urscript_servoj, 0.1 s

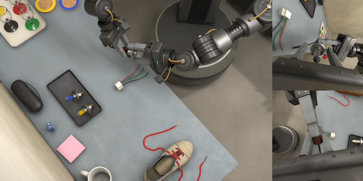R joints -39 123 22 113 -25 18 73, 523 -357 143, 32 45 -83, 92 -34 16, 30. L joints 82 -20 -89 39 -33 39 139, 534 -325 149, -25 -90 -37, -27 -30 91, 64. Torso joints 666. Camera 1115 -280 1327, -35 -2 -94, -9 100 1
servoj([-0.6827, 2.1502, 0.3875, 1.9797, -0.4443, 0.3128, 1.2663]) # right
rq_move(186) # right
servoj([1.4389, -0.3505, -1.5450, 0.6760, -0.5674, 0.6735, 2.4344]) # left
rq_move(107) # left
set_torso([0.666])

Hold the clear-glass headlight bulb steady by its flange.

rq_move(218) # right
servoj([1.4369, -0.3536, -1.5453, 0.6734, -0.5658, 0.6708, 2.4333]) # left
